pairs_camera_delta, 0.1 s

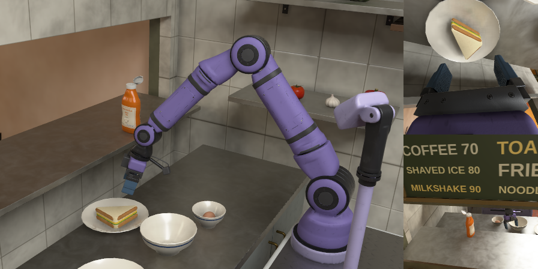R -242 163 1600, -37 88 30, 9 35 -93, 88. Camera 904, 5 -93 -36

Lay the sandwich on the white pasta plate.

done
